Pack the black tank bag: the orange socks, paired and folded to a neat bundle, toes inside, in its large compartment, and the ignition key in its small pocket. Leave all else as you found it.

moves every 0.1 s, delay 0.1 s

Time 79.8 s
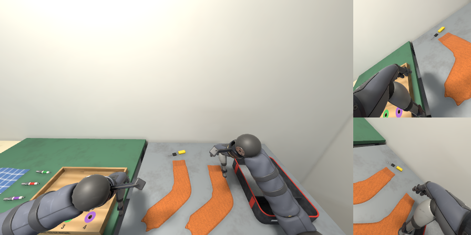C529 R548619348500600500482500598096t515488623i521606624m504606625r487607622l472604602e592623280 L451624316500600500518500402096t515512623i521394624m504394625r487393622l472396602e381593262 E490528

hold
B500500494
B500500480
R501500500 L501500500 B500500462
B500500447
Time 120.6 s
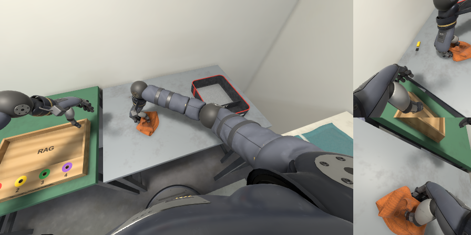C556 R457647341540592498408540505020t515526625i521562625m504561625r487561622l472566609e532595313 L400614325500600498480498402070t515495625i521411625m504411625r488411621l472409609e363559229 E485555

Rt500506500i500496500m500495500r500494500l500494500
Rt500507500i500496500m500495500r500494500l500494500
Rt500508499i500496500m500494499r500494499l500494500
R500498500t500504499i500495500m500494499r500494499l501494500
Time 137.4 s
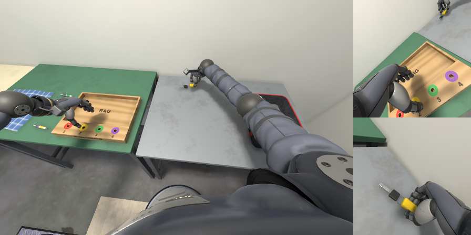C556 R529642414500600498478502597021t516528624i520565625m504564625r487562622l472561609e568588318 L400614325500600498480498402070t515495625i521411625m504411625r488410621l472409609e363559229 E485555

R500463500e511486504
R500465500
R500474499
R500482500
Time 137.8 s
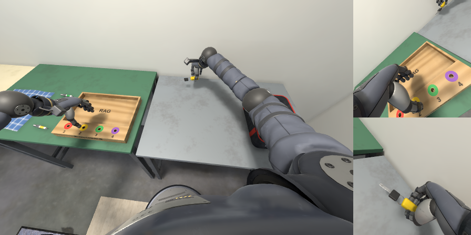C556 R529629414500600499478501597021t516528624i520565625m504564626r487562622l472561609e571584320 L400614325500600498480498402070t515495625i521411625m504411625r488410621l472409609e363559229 E485555

R500491500
hold
hold
R505499495500501499500
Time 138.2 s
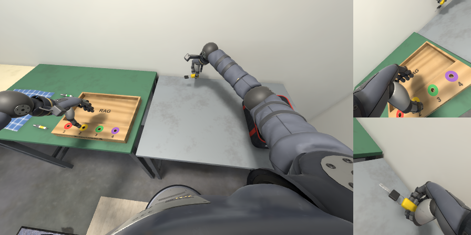C556 R530625414500600498478502597021t516528624i520565625m504564626r487562622l472561609e572582320 L400614325500600498480498402070t515495625i521411625m504411625r488410621l472409609e363559229 E485555

R511497488500502498500
R521495479500502497500
R528494471500503496500
R535492465500504495500
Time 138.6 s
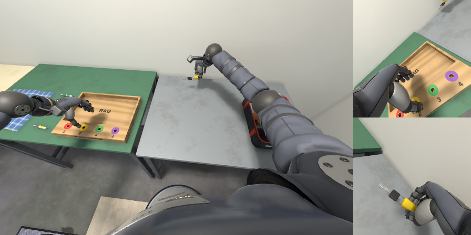C556 R538623406505600499481502598021t516528624i520565625m504564626r487562622l472561609e583584315 L400614325500600498480498402070t515495625i521411625m504411625r488410621l472409609e363559229 E485555

R538491461500504495500
R540490460500504494500
R540491460500504494500e545489472
R540493459500504494500
